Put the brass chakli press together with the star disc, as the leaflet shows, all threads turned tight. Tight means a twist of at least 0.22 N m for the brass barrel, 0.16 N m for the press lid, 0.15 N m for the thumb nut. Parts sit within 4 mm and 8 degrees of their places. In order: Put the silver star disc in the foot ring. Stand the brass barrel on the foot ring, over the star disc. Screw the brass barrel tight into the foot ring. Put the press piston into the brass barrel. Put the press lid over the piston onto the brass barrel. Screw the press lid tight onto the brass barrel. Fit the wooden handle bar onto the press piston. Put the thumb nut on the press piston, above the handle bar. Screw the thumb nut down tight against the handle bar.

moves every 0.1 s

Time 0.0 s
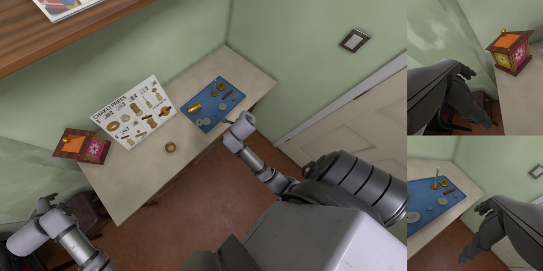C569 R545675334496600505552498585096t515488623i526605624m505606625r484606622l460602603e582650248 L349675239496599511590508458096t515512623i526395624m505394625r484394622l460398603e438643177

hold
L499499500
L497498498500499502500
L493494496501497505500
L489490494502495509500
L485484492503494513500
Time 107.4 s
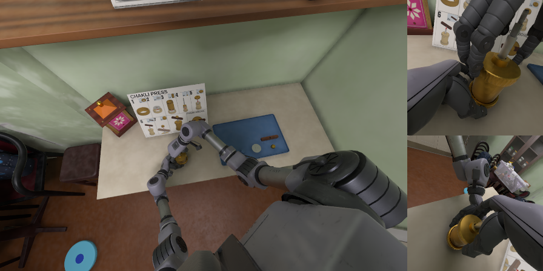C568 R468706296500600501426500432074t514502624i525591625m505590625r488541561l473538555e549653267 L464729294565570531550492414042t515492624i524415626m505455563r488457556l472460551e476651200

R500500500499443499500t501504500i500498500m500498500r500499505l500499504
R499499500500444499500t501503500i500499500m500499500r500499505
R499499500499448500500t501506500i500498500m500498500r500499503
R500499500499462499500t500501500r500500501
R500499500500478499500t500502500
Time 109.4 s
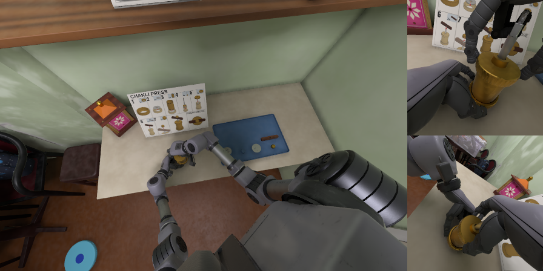C568 R468706296500600500400500504069t515504625i524588625m505588625r489540560l473538555e558656251 L464729294565570531550492414042t515492624i524415626m505455563r488457556l472460551e476651200

R500500501500455500500t500498500i500503500m500503500
R500499502500447500500
R500500501499444500500i500502500
R499500501499445500500m500501500r500500502l500500502
R500499501499444500500t501501500i500497500m500498500r500500506l500500505
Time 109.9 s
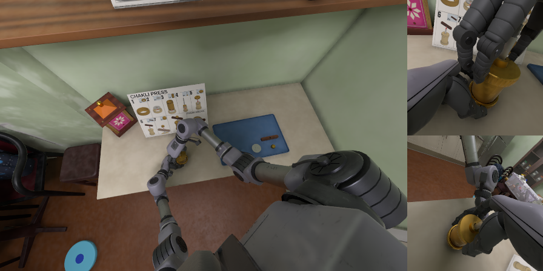C568 R468706296500600501441500419074t514502625i525591625m505590625r489540561l473538556e544651271 L464729294565570531550492414042t515492624i524415626m505455563r488457556l472460551e476651200

R500499500500445500500t501504500i500495500m500496500r500500506
R499499500500446500500
R499499500499461499500t500504500
R500499500499478499500t500502500i500498500l500500499
R501500500500493499500t500506500i500495500m500497500r500500498l500500498
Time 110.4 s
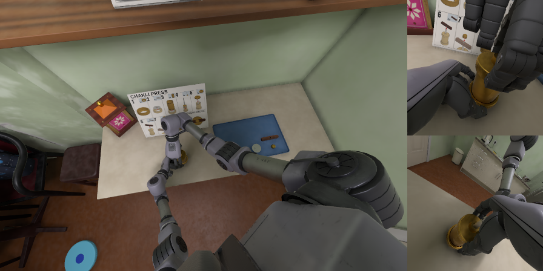C568 R467706296499600500507500400067t515506625i524588625m505587625r489540566l473538559e527642280 L464729294565570531550492414042t515492624i524415626m505455563r488457556l472460551e476651200

R501500500500505499500t500510500i499493500m500495499r500500497l500500497
R501500500500523500500
R501500500500539500500t501511500i499492500m500493499r500500497l500500498
R501500500500547500500t502509500i499493500m500494500r500500497l500500498
R500500500500547500500t503508500i500494500m500495500l500500498
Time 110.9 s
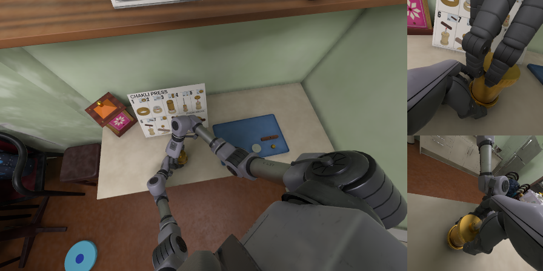C568 R467706296500600500451500413065t514506625i524586625m505585625r489540561l473538556e538648276 L464729294565570531550492414042t515492624i524415626m505455563r488457556l472460551e476651200

R501500500500536500500t502507500i500495500m500496500r500500497l500500498
R501500500500524501500t502506500i500496500m500497500l500501498
R500500500500513501500t503505500r500501498
Ri500497500m500498500r500502499 Lt505470496i498529495
Rt503504500r500501500
Rr500500501l500500501
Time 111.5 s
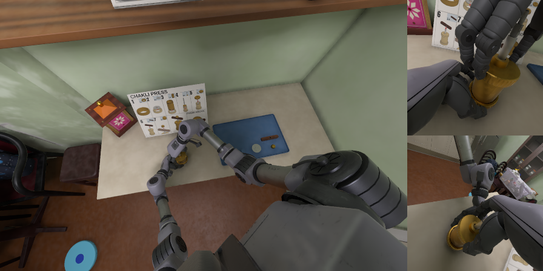C568 R468706296500600500427500432066t514505624i524586625m505586625r488541558l473539553e546652270 L464729294565569531550492414042t514492624i524415626m505455563r488457556l472460551e476651200

R500500500500501500500t503503500i500498500r500500502 Lt505469495i498530494
R500500500500508500500r500500502l500500502 Lt505467495i497531494
R500500500500517500500t502503500r500500502 Lt505466494i497533493
R501501499500528499500m500499499r500499502l500500502
R501501499500537499500t500502500r500499502
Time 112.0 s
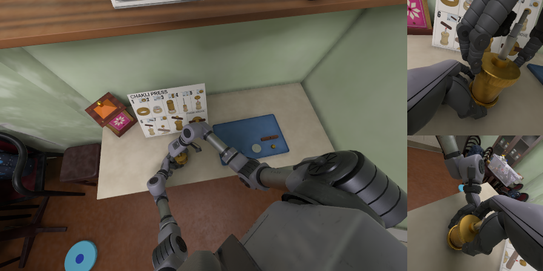C568 R468706296501600500409500458066t516505624i524586625m505586625r489541561l473539556e551654265 L464729294565569531550492414042t514492624i524415626m505455563r488457556l472460551e476651200

R500501499501542500500m500499500l500499501
R500500500501541501500i500499500r500500502l500499501
R500499500500532501500
R500499500500522500500 Lt505467495i497532494
R500500500501511500500
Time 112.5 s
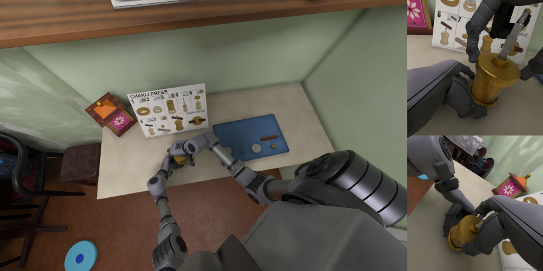C568 R468706296500600500401500515067t515505624i524586625m505586625r489540564l473538557e558656251 L464729294565569531550492414042t514492624i524415626m505455563r488457556l472460551e476651200

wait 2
R500500500500500500500m500499500 Lt505466494i497533493
Rt500501500
Rt500499500i500501500m500501500
hold
Rt500499500i500502500m500502500
Rt500499500
Rt500497500i500503500m500503500
Ri500503500m500503500
Rt500499500r500500501l500500501
Rt500501500r500500502l500500502
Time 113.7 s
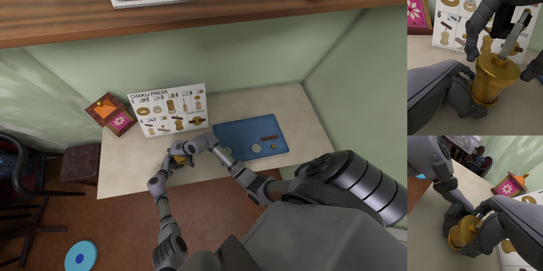C568 R468706296500600500401500516074t515501624i524590625m505590625r489540564l473538558e558656250 L464729294565570531550492414042t515492624i524415626m505455563r488457556l472460551e476651200

hold
R500500500500497500500
R500500499500491500500
R500500500500475499500
R500501500500459499500
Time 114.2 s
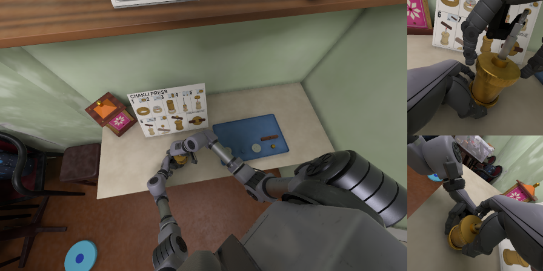C568 R468706296501600501401501490074t515502624i524591625m505590625r489541566l473538559e557655254 L464729294565570531550492414042t515492624i524415626m505455563r488457556l472460551e476651200

R499500502499451500500
R500500501499449500500t500503500i500497500m500498500 Li497532494
R500499500499449500500i500499500m500499500
R500499500499452500500t500507501i500496501m500497500
R499499500499465500500t500503500i500498500m500499500
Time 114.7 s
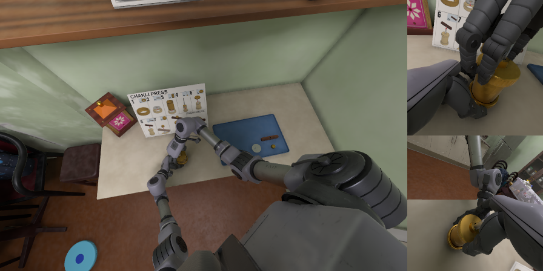C568 R468706296500600500446500416068t515506624i524588626m505589625r489541566l473538559e543650272 L464729294565570531550492414042t515492624i524415626m505455563r488457556l472460551e476651200

R499499500499480500500
R500500499500493500500t500506500i500497500m500498500r500500499
R500500499500504500500t500511500i500495500m500496499r500500497l500500497
R500500499500519499500t500513500m500495499
R500501499500530500500t501513500i500494500m500496500r500500497
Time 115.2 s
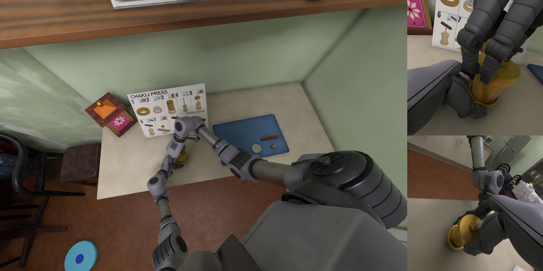C568 R468706296500600500440500420065t512507624i524587625m505586625r489541563l473538556e541650273 L464729294565569531550492414042t514492624i524415626m505455563r488457556l472460551e476651200

R500501499500535500500t504511500i500495500m500497500r500500497l500500498
R501500498500535500500t506508500i500496500m500499500l500500498 Lt505466494i497533493
R501500498500530500500t507506500i500497500r500500497l500500498 Li497534493
R500501498500522501500t506505500i500498500m500501500r500501498l500501499 Li497532493
R499500499500512501500t503505500i500499500r500501500 Lt505468495i497531494
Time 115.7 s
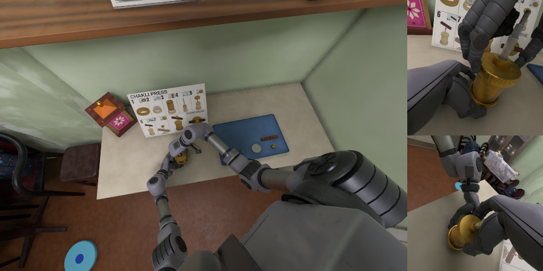C568 R468706296500600500409500459066t515505624i524586625m505586625r488541559l473538554e552654264 L464729294565569531550492414041t514492624i524416626m505455563r488457556l472460551e476651200

R499500498500505500500t502505500r500500502l500501501 Lt505469495i497530494
Rt502505500i499500500r500499503l500500502 Lt505470495i497529494
Rt502504500m500501500r500499503 Lt505470496
Rt502508501i500499500m500499500l500499502 Lt505471496i497528495
R499501499500501500500t501520499i499492500m500493499
R499503499500503500500t502534496i499485499m500487498r500501498l500500499
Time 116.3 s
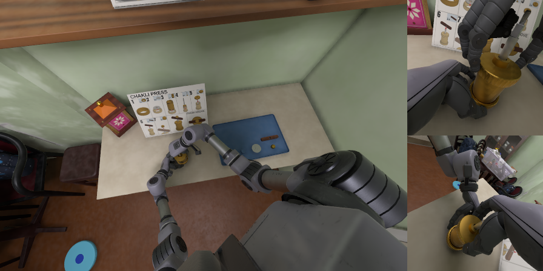C568 R468706296500600500408500461065t514505624i524585625m505585625r489540563l473538557e553654263 L464729294565569531550492414042t514492624i524416626m505455563r488457556l472460551e476651200

R499504498500508500500t504543491i499481498m500483496r500500497l500500498
R499504498500512500500m500484497r500500497 Lt505469495i497529494
R499505499500514500500t507544491i498481498m500483497r500501497l500500498
R498505499500514500500t508542491m500484497r500501497l500501498
R498506499500512500500t509539492i499483498m500485497l500501498
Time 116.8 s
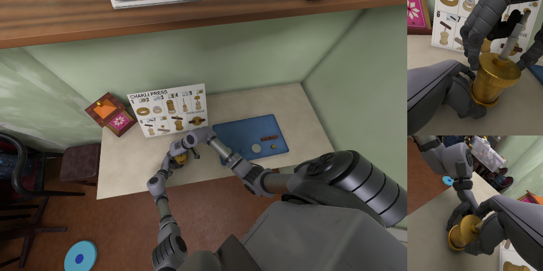C568 R468707296500600500402500480062t511506624i524583625m505583624r488542558l473538554e555655258 L464729294565569531550492414041t514492624i524416626m505455563r488457556l472460551e475651200

R499506499500509500500t509536494i499486499m500488498r500501498l500501498
Rt508532496i499488499m500490499l500501498
R499506498500503500500t508528497i499490499m500492499
Rt508525498i499492500m500494500r500501499l500501499
Rt507524499m500495500 Lt505471496i497527495
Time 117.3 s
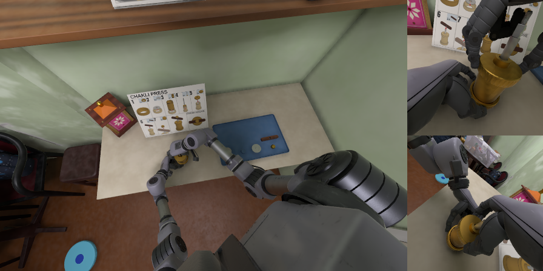C568 R468707297500600501401500487063t513505624i524583625m505583624r488543556l472540551e556655257 L464729294565570531550492414041t514491624i524416626m505455563r488457556l472460551e475651200

Rt506523499i499493500 Lt506474497i498524496
R499505497499505500500t506527498i499491500m500494500 Lt506476497i498523496
R499505497499510500500t506536495i499488499m500490498 Lt505477498i498522497
R499505497499511500500t507540494i499486499m500488498 Li498521497
R499505497500509501500t508541493i499486498 Lt505478498
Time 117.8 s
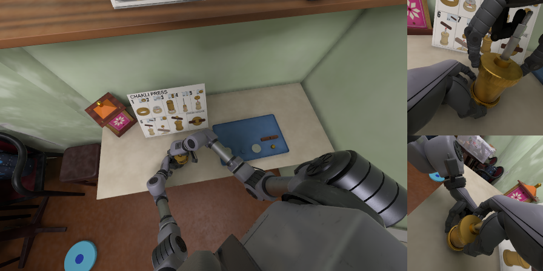C568 R468707297501600500400501497063t512504624i524582625m505582625r488543556l472540551e557655255 L464729294565570531550492414040t514491624i524416626m505455563r488457556l472460551e475651200

Rt509539494
Ri499487499m500489498
Rt509538494i499488499m500490498
Rt509537495i499489499m500491498
Rt508536495i499489499 Lt504486499i499514499
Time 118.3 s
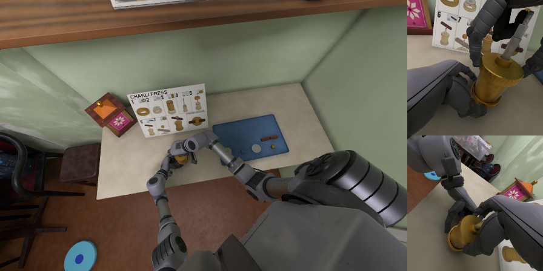C568 R468707297500600501400500501063t513504624i524582625m505582625r488543556l472540551e557656254 L464729294565570531550492414039t515490624i524417626m505455563r488457556l472460551e475651199

Rt508535496i499490499m499492499 Lt501495500i499505500
Rt507534496 Lt500501500i500499500
Lt500501500
Lt500501500
Lt501501500i500499500
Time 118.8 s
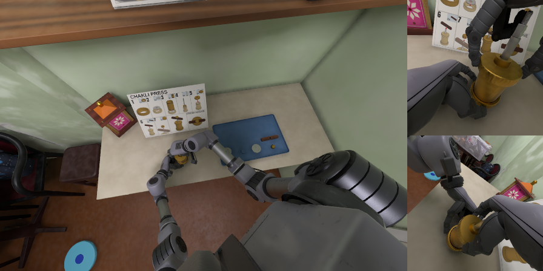C568 R468707297500600501400500501063t515504624i524582625m505582625r488543556l472540551e557656254 L464729294565569531550492414042t514492624i524415626m505455563r488457556l472460551e476651199

Lt500503500i500498500
Lt501505500i500495500m500501503r500501503l500501502
Rt504535495i499488499 Lt501505500m500502507r500501505l500501504
Lt501503500i500498500m500502507r500501505
Li500498500m500501507r500501505l500501503
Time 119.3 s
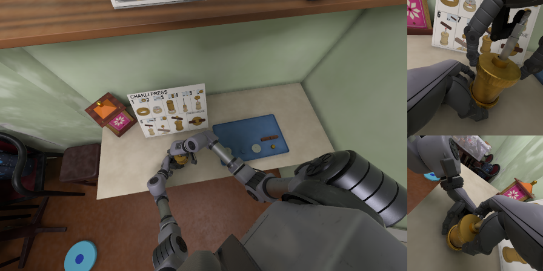C568 R468707297500600501400500502063t516505624i524583625m505582625r488543556l472540551e557656253 L464729294565570531550492414049t515498624i524410626m505457568r488458561l473461554e476651200

R499502497 Lt500504500i500496500m500500505r500501504l501502505
R499500497t502526498i499490500m500493499 Lt500505500i500495500r500502504l501502506
R499498497t501508500i500496500m500497500 Ll500501506
R499497498t500499500i500499500m500499500 Lm500500501l500500505
Rt501498500i500499500m500499500 Ll500499504
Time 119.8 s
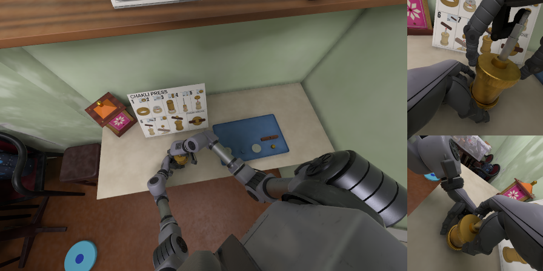C568 R468707296500600500400500502065t515505624i524585625m505584625r488543556l472540551e558656253 L464729294564570531550492414057t515503624i525405626m505457573r489460566l473464561e476651199

R499495499i500500499m500500499
R500479499t501500500i500501500m500501500
R500462500t500498500i500503500m500503500
R500451501t500495500i501507500m500508500r500499503l500499502
R502450501t499504500i500497500m500498500r501497511l501497509 Ll500499500
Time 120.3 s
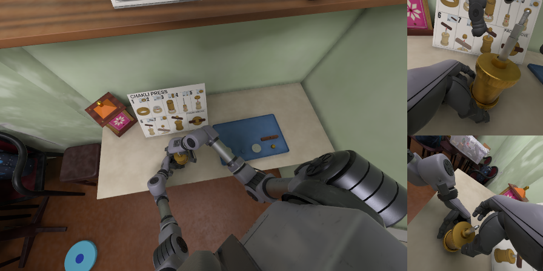C568 R468692296499600500400499502072t516501624i524588625m505587625r488543556l472540551e557655254 L464729294564570531551492414057t515503624i525405626m505457574r489460566l473463563e476651199

R512462503503495501500t499509500i499492500m500492500
R523476505506489502500t499513500i499487500m500488500r500498507 Ll500499499
R532488506507485502500t499512500i499489500m500489500 Ll500499499
R534493507508484502500t500512500i500495500m500495500 Ll500499498
R535496508507483502500t500499500i500499500m500499500 Ll500499498
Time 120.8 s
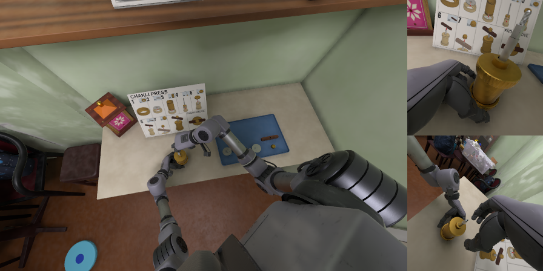C568 R480679299495599511402497482045t515516624i523575625m505575625r489540566l473537560e570655261 L464729294564570531551492414057t515503624i525405626m505457574r489460566l473462561e476651199

R536497508507483501500t501507499i500495499m500495499r500500499l500501499 Ll500500498
R536497508507483501500t500499500i500499500m500499500r500501500
R536497507506483501500t500504500i500499500m500498500r500501500
R536497508506483500500t500510499i500496500m500495499r500500499
R537498509506483500500t500501500i500500501m500500501r500499500l500500501
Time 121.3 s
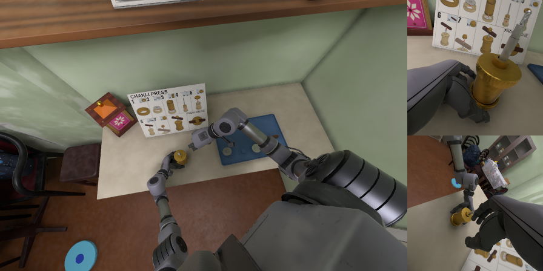C568 R499677304487597521413499450038t515520624i523573625m505572625r489541566l473538559e593647274 L464729294564570531550492414057t515503624i525405626m505457574r489460566l473462559e476651200

R537499508506483499500t500503500i500499500m500499500
R538500508507483498500t500497501i500502500m500503501r500500501
R540501509507483496500 Ll500501500
R540502509506483495500t500498500
R540504509506483494500
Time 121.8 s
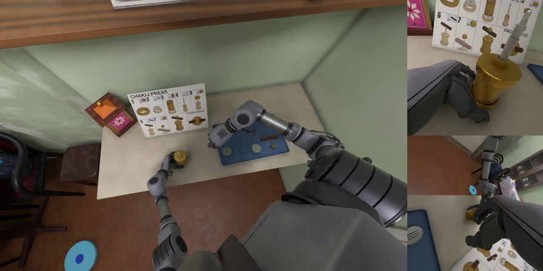C568 R520676309483595527434510426037t515521624i523573625m505573626r489540566l473538560e613630286 L464729294564570531550492414057t515503624i525405626m505457574r489460566l473463559e476651200

R542506510506484493500
R542507510505485491500
R543508510504485490500
R544510510503486489500
R545512511503487488500 Ll500500501
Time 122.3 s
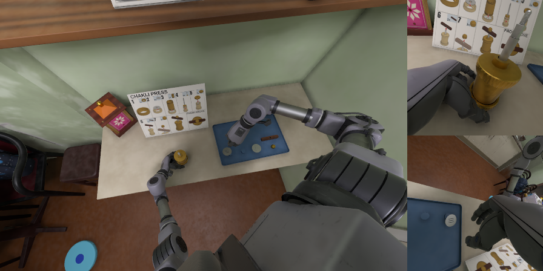C568 R543681315490594532460526412038t515520624i523573625m505573626r489540566l473538560e625611295 L464729294564570531550492414057t515503624i525405626m505457574r489460566l473463559e476651200

R546515511502487487500
R547517512500487486500
R547518512498488487500 Ll500499500
R547520512496488488500
R547522512495489490500
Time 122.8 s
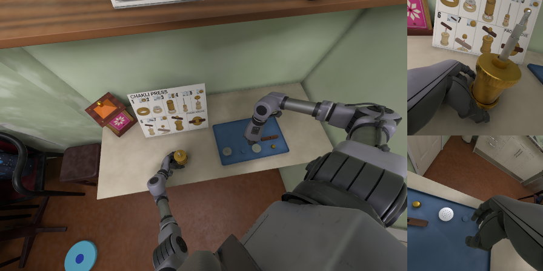C568 R569690322504595530490531405038t515520624i523573625m505573626r489540566l473538560e627604297 L464729294564570531550492414057t515503624i525405626m505457574r489460566l473463559e476651199

R545523511494490491500
R546524512492490493500
R545525512491490496500
R545525513490490499500 Ll500500501
R545526513488490501500
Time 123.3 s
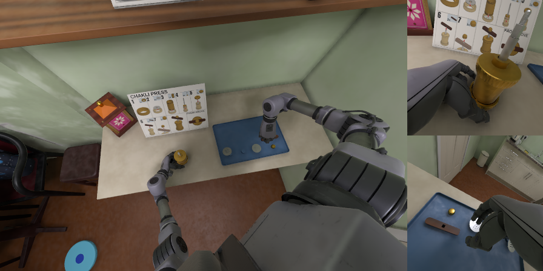C568 R594703329508598517511516402038t515520624i523573625m505573626r489540566l473538560e625611294 L464729294564570531550492414057t515503624i525405626m505457574r489460566l473462559e476651199

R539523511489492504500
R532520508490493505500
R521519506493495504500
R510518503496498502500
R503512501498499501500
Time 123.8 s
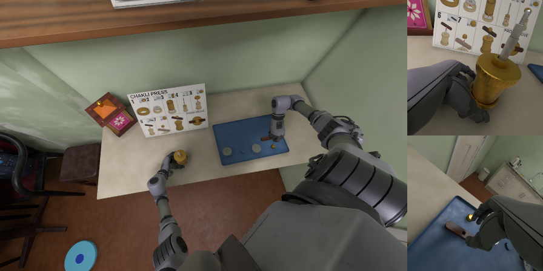C568 R609714332500600500521500402038t515520624i523573625m505573626r489540566l473538560e616621295 L464729294564570531550492414057t515503624i525405626m505457574r489460566l473463560e476651199

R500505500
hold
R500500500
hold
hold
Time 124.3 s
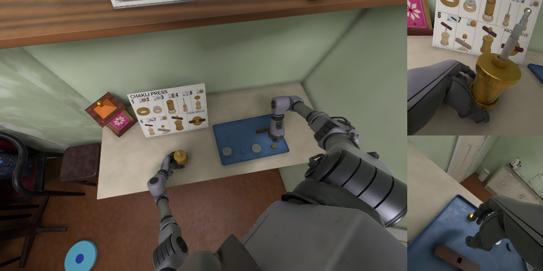C568 R609715332500600500522500402038t515520624i523573625m505573626r489540566l473538560e615622296 L464729294564570531550492414057t515503624i525405626m505457574r489460566l473463560e476651199

hold
hold
L499501499l500499500
L497501498 B499498500
L494501496 B499494500
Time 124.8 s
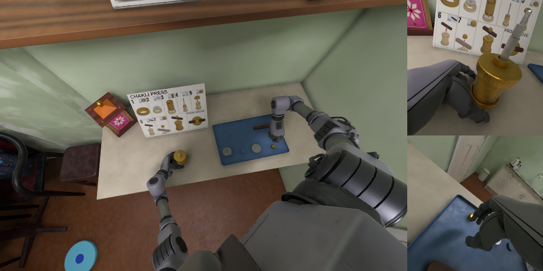C568 R609715333500600500522500402038t515520624i523573625m505573626r489540566l473538560e615622296 L463729294564570531550492414057t515503624i525405626m505457574r489460566l473462559e476651199

L493501494 B498491500
L490501493 B498488500
L489501492 B498487500
L489501492l500501500 B498487500
L490501492 B497488500
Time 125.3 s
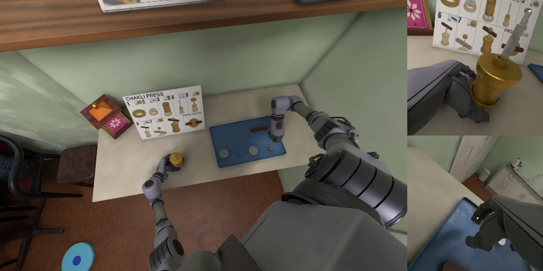C569 R607711334500600500520500402038t515520624i523573625m505573626r489540566l473538560e612618296 L455724294565570530549492413057t515503624i525405626m505457574r489460566l473462560e469648200

L491501493 B498489500
L493501494 B498491500
L496501496 B499494500
L499501498
hold
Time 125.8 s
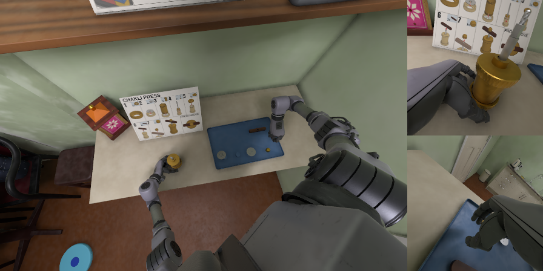C568 R606716331500600500520500402038t515520624i523573625m505573626r489540566l473538560e612623294 L451730289565570530549492413057t515503624i525405626m505457574r489460566l473463559e466653197

hold
hold
L500500500500500500500l500499501
L501500501500501500500 B500499503
L502500502 B499497507
L502500504500502499500 B499494512
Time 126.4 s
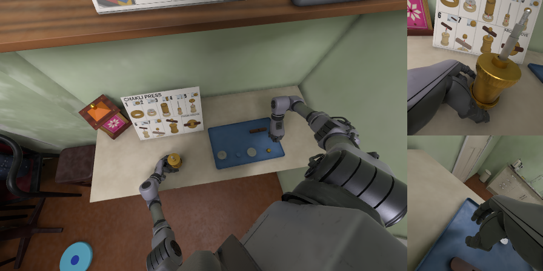C568 R606716332500600500521500402038t515520624i523573625m505573626r489540566l473538560e612623294 L452730290565570530549492413057t515503624i525405626m505457574r489460566l473462560e466653197

L503500504500503499500 B499492515
L503500505500504500500 B498492518
L503500505500504500500 B498492518
L503500504500503499500 B499493515
L502500503500502499500l500500499 B499495511
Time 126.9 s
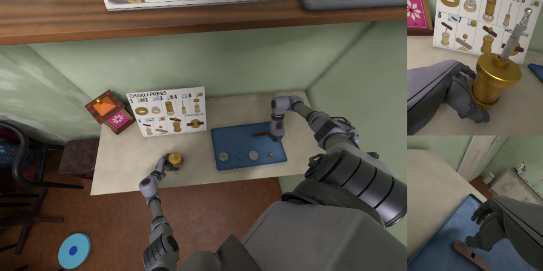C568 R606716332500600500521500402038t515520624i523573625m505573626r489540566l473538560e612623294 L453730292566570526543492410057t515503624i525405626m505457574r489460566l473462560e464651201

B499497506
L501501499500501500500
hold
Ll500501500
hold
hold
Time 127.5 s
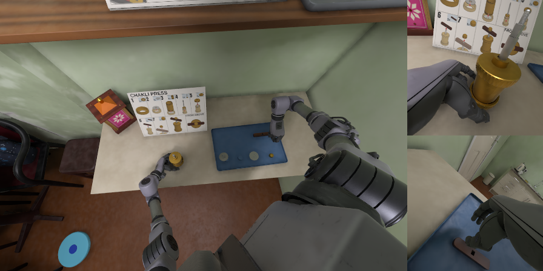C568 R606716331500600500520500402038t515520624i523573625m505573626r489540566l473538560e612623294 L453730292567570525542492409057t515503624i525405626m505457574r489460566l473463559e463651202

R494489503502502499500 L500500500500500500500
R487481506504503498500
R481491511504504499500
R476507512501506500500
R478513510498505501500
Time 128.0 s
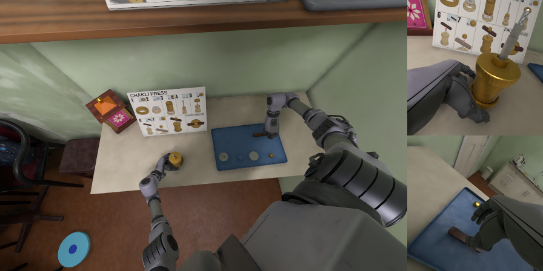C568 R597714336501600504513503401038t515520624i523573625m505573626r489540566l473538560e610623296 L453730292567570525542492409057t515503624i525405626m505457574r489460566l473463559e463651202

R486510507497503502500 Ll500499501
R494505504498501501500
hold
hold
R501500500500500500500
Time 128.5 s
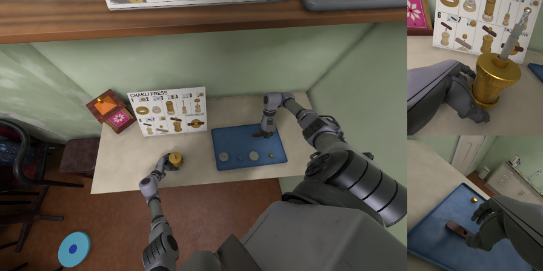C568 R594716337500600501511501401038t515520624i523573625m505573626r489540566l473538560e604627298 L453730292566571525542492409057t515503624i525405626m505457574r489460566l473462560e463651202

hold
Ll500500499
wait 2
R500510501
R500520501
R498521500
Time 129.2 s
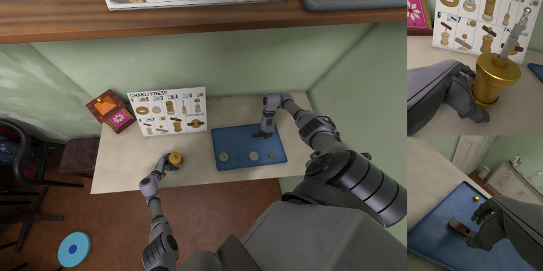C568 R595720338500600501511501401038t515520624i523573625m505573626r489540566l473538560e600628299 L453730292567571525542492409057t515503624i525405626m505457574r489460566l473462559e463651202

R499517500
R500514500
R500511500
R500507500 Ll500501501
hold
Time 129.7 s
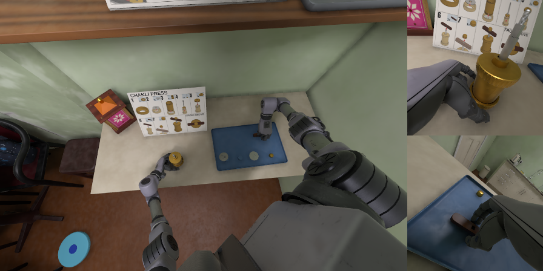C568 R594727338500600501511501401038t515520624i523573625m505573626r489540566l473538560e594631301 L453730292567570525542492409057t515503624i525405626m505457574r489460566l473462559e463651202

hold
Rt500502500i500499500m500498500
Rt500505500i500495500m500494500
Rt500508500i499492500m500491500
Rt500510500i499490500m500489500 Ll500499499
Rt500510500i499490500m500494500
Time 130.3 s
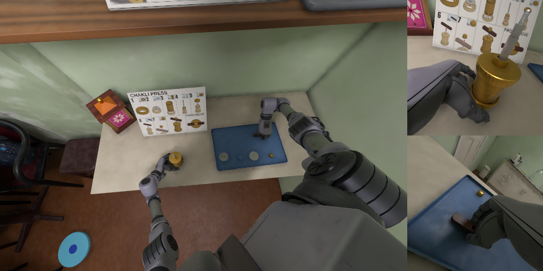C568 R594727338500600501511501401023t515527624i522566625m505565626r489540566l473538560e594631301 L453730292567570525542492409057t515503624i525405626m505457574r489460566l473463560e463651202

Rt500506500i500495500m500494499
Rt500502499i500499499m500497498
Rt501511496i500495498m500493497r500500498l500500498
Rt502520493i499491497m500490496r500500497
Rt502523492i499490497m500489496l500500497
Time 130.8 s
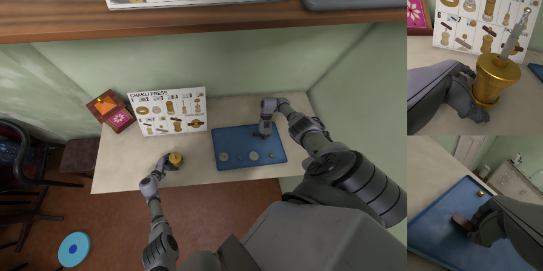C568 R594727338500600501511501401017t515530624i522563625m505562625r489540565l473538558e594631301 L453730292567570525542492409057t515503624i525405626m505457574r489460566l473462559e463651202

Ri499489496m500488495r500500497
Ri499488496r500500497l500500498
Rl500500498 Ll500500501
Rr500500497l500500498
hold
